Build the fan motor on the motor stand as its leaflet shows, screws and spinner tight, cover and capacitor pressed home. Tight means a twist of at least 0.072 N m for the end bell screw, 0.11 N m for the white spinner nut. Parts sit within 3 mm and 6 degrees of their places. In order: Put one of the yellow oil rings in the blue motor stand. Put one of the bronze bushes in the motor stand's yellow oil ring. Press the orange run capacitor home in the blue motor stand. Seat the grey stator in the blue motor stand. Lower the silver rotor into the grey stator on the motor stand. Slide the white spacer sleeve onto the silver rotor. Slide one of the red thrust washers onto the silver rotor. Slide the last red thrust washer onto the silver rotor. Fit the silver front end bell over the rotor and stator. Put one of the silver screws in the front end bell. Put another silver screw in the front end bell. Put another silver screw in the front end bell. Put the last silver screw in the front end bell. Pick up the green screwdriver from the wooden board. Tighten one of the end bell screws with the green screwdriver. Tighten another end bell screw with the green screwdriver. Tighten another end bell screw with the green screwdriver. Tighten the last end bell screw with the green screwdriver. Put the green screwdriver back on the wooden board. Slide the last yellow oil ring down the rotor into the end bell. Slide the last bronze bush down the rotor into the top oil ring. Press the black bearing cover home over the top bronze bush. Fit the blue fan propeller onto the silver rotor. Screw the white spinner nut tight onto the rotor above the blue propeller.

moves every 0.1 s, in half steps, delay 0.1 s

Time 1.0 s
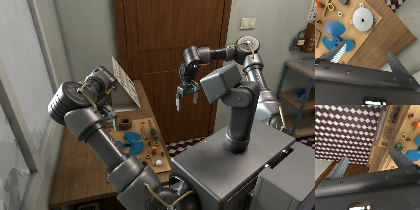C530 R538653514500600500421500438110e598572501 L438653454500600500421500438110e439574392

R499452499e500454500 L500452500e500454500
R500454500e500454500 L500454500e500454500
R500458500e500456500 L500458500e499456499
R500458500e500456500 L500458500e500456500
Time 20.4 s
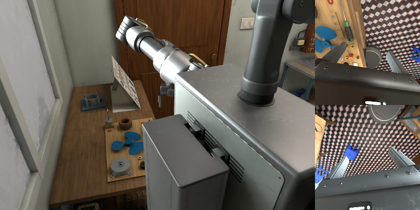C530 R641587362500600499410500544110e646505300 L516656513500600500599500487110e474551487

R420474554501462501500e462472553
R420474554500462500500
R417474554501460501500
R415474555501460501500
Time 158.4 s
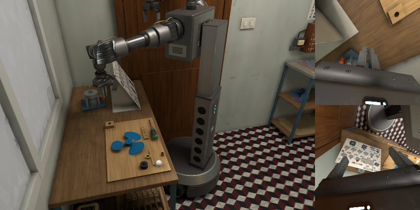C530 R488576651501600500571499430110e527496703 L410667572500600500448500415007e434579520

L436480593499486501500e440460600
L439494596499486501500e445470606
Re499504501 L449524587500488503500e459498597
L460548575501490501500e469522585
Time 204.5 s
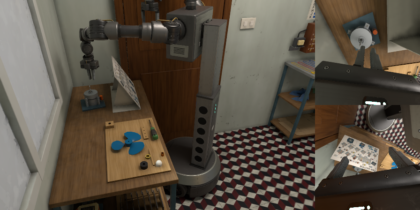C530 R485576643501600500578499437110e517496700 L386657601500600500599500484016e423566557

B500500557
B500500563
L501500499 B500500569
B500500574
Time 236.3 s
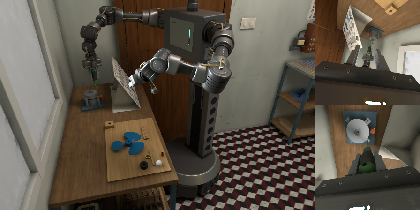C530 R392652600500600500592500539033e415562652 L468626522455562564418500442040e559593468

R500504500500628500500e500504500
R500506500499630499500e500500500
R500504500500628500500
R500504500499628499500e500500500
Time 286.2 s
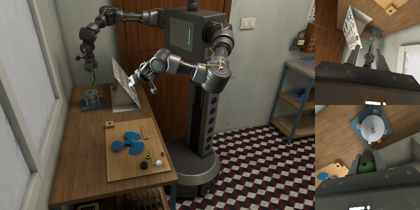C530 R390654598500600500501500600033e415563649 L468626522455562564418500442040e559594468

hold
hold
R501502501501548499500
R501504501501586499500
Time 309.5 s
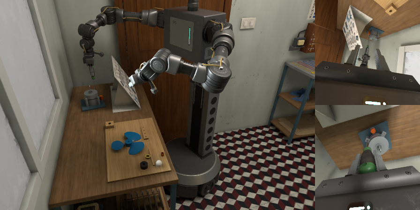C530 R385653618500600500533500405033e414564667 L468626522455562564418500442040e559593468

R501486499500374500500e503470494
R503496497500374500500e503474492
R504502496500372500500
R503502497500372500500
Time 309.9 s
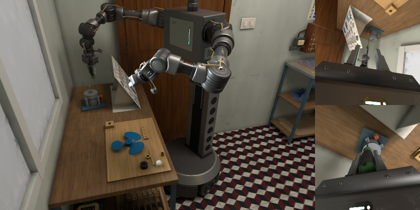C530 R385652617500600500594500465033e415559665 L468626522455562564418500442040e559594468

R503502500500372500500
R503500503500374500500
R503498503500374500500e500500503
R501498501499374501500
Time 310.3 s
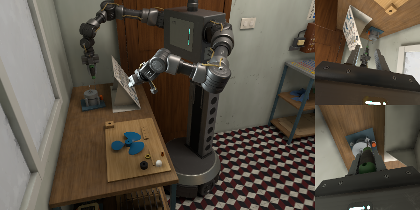C530 R385652618500600500586500551033e415557665 L468626522455562564418500442040e559594468

R501500501500372500500e500502506
R501500501500370500500
R501498501500372500500e500500503
R501498501500374500500
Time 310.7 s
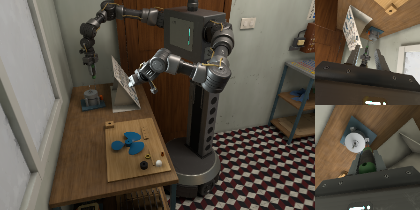C530 R385652618500600500514500599033e415557665 L468626522455562564418500442040e559593468

R501500504500372500500e500504506
R500500503500372500500
R498500504500372500500e500504506
R499498501500372500500
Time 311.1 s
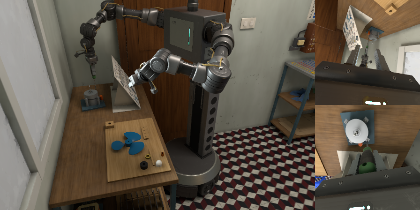C530 R385652618500600500432500573033e415557666 L468626522455562564418500442040e559594468

R499498501500372500500e500502503
R500498500500372500500
R499500501500372500500e500502503
R497500500499372499500e499506499
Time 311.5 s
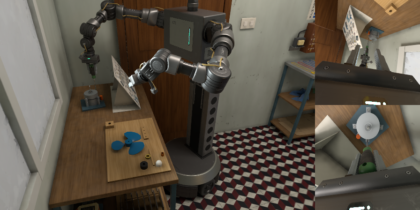C530 R385652618500600500402500481033e415556666 L468626522455562564418500442040e559594468

R497504500499372499500e499508501
R497508500500390500500
R500510500500472500500
R503506500500564500500
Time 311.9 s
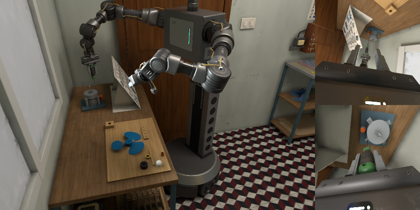C530 R385653619500600500425500434033e415557665 L468626522455562564418500442040e559593468

R503508500500616500500
R503508500500628500500
R503506500499630499500e498518507
R503506500499628499500
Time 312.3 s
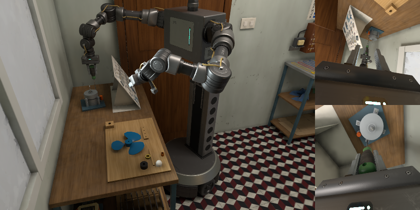C530 R385653619500600501401500512033e414561667 L468626522455562564418500442040e559594468

R503506500500628500500
R503506497500630500500e499510501
R501506499499630499500e500502503
R501506499499632499500e500498500
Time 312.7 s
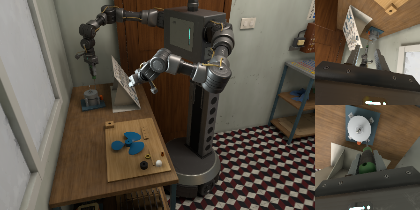C530 R385653618500600500446500584033e414563667 L468626522455562564418500442040e559593468

R501506499500630500500e500502500
R500506497500630500500e500498497
R500506497500630500500
R500506497500630500500e500500497
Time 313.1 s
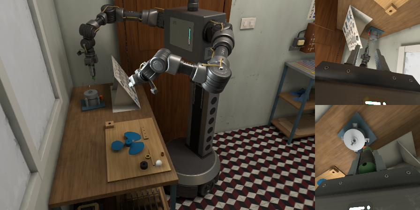C530 R386653618500600501542500591033e414563667 L468626522455562564418500442040e559594468

R499506499499630499500
R499506499499630499500e500498500
R497506497500630500500
R499506499500630500500e500496497
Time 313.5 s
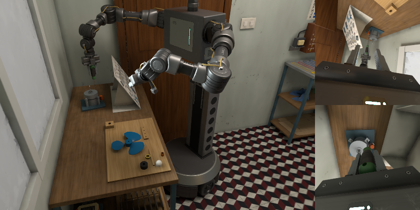C530 R385653618500600501597500524033e414563666 L468626522455562564418500442040e559593468

R497506500500630500500
R497506500500630500500e500502503
R497506500500630500500e500502503
R499506501500630500500e500500503
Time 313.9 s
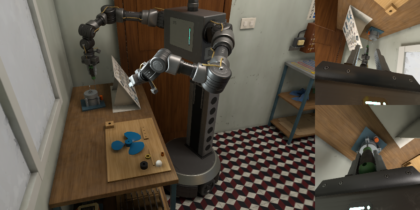C530 R385653618500600501586500449033e414563666 L468626522455562564418500442040e559594468

R499506501500630500500e500504506
R499506501500622500500
R499506501500580500500
R499506501499536499500
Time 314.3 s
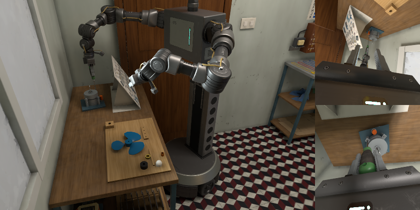C530 R385653618500600501526501403033e414564666 L468626522455562564418500442040e559594468

hold
hold
hold
R501494499500452500500e501484501
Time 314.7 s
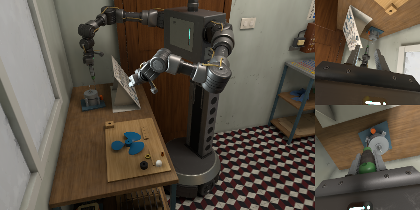C530 R384653618500600500522500403033e414565667 L468626522455562564418500442040e559594468

R501484499500402500500
R501486499500374500500
R503496497500372500500e503474492
R504502499500372500500
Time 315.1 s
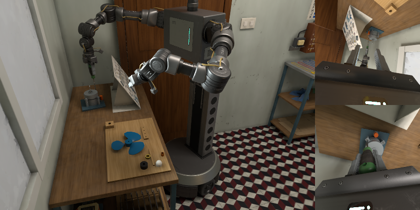C530 R385652618500600500584500445033e414560666 L468626522455562564418500442040e559594468

R501502499500372500500
R503502500500372500500
R503500500500372500500e501492501
R503498500500374500500e500502506
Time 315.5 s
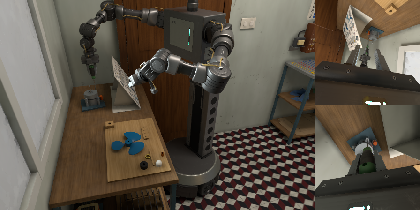C530 R385652617500600500595500531033e415557665 L468626522455562564418500442040e559594468

R503498503500374500500
R501500501500372500500e500502503
R501500501500372500500
R501500501500372500500e501498507
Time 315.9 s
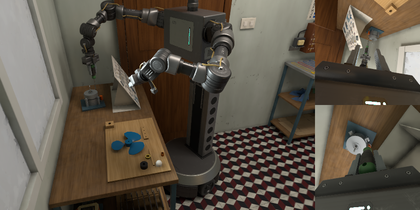C530 R386652618500600500536500593033e415557665 L468626522455562564418500442040e559594468

R501498501500372500500e501496507
R501498504500372500500e500504508
R500498503500372500500
R500500503500372500500e500502503
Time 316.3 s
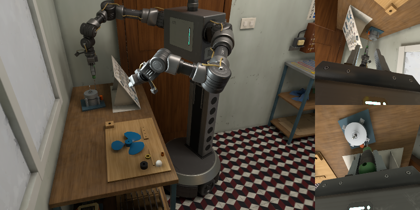C530 R386652618500600500450500586033e415557666 L468626522455562564418500442040e559594468

R499500501500372500500
R499500501500372500500e500502503
R497498500500372500500e499506499
R499500501500372500500
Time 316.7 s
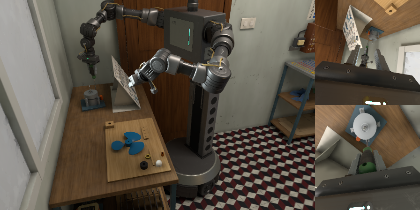C530 R385652618500600500401500515033e415557666 L468626522455562564418500442040e559594468

R499500501500372500500e500500500
R499504499500374500500
R499508499500388500500
R500508500500470500500
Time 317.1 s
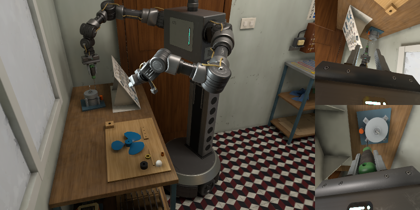C530 R385653618500600500427500431033e415556665 L468626522455562564418500442040e559594468

R501508501500562500500
R501508501499616499500
R501508501499628499500
R501506501499630499500
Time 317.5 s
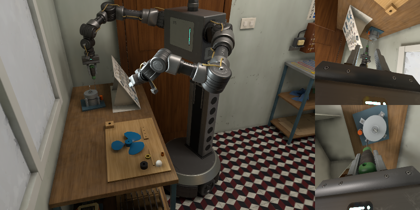C530 R385653619500600500401500489033e415560667 L468626522455562564418500442040e559594468

R503506500499630499500e498518507
R504506499500630500500
R503506497500630500500e499510499
R503506497499630499500
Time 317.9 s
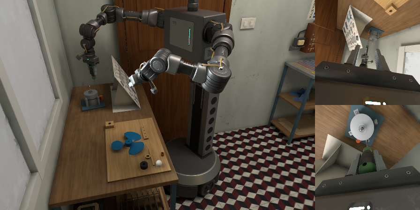C530 R386653618499600501429499571033e414563667 L468626522455562564418500442040e559594468

R501506499499630499500e500500500
R500506497499632499500
R500506497499630499500e500498497
R500506497499630499500
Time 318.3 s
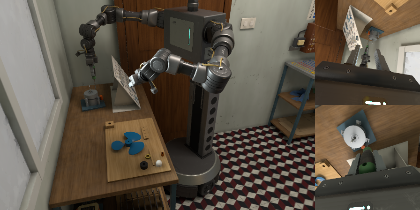C530 R386653618500600500511500599033e414563667 L468626522455562564418500442040e559594468

R500506497499628499500e500500500
R500506497499630499500e500500497
R499506499500630500500e500500497
R499506499500630500500e500504500
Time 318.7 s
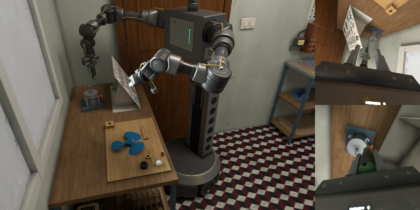C530 R385653618500600500584500554033e414563667 L468626522455562564418500442040e559594468

R496506498499630499500e500502500
R497506500499630499500
R497506500500630500500e499508499
R497506500500630500500e500500500
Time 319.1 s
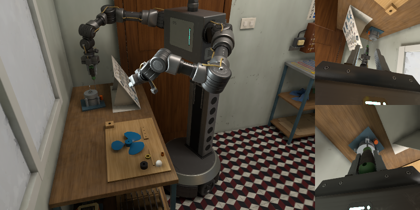C530 R385653618500600500595500469033e414564666 L468626522455562564418500442040e559594468

R499506501500630500500e500500500
R499506501500628500500e500502503
R499506501500622500500
R499506501500582500500
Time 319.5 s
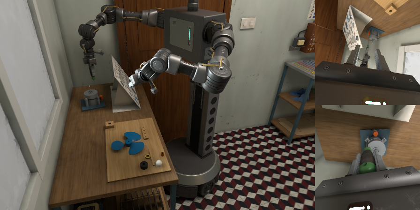C530 R385653618500600501537501407033e414564666 L468626522455562564418500442040e559594468

hold
R500506500497508500500
hold
R500506500
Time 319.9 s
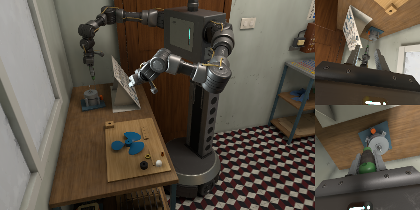C530 R385653618500600500522500403033e414564667 L468626522455562564418500442040e559594468

hold
R500500500500474500500
R500488497500426500500e502476493
R500484497500388500500e503466492
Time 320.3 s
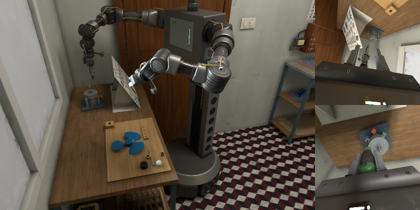C530 R385653618500600500543500410033e414563667 L468626522455562564418500442040e559594468

R503490497500376500500e503470492
R506500500500372500500e503478492
R503502500500372500500
R500502500500372500500e502490496
